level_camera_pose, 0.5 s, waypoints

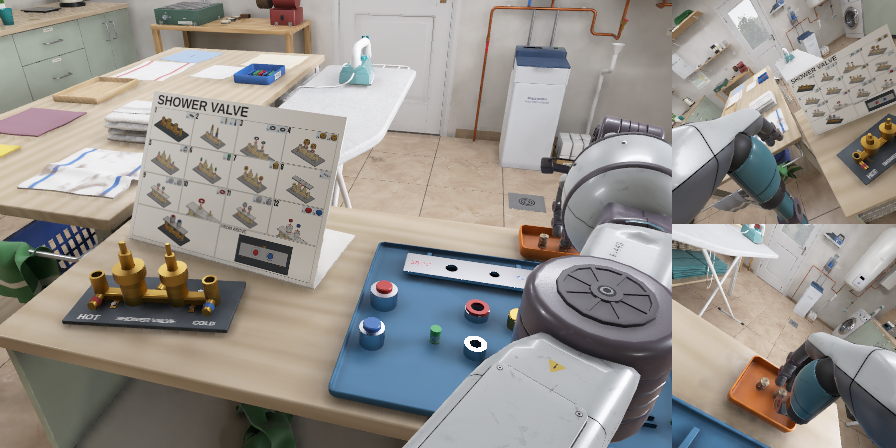R 431 506 803, 1 100 0, 26 0 96, 15, tips 21 40 153, 33 75 154, 9 76 155. L -562 233 647, 0 100 0, -22 0 -98, 119, tips 21 14 152, 30 -130 154, 6 -130 154. Camera 547, 0 51 86, 100 1 0
R608627451501600500526500596015t500500500i500500500m500500500 L359558412500600500478500402119t500500500i500500500m500500500

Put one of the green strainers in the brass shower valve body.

R601614445501600500526500596022t500497500i500504500m500503500
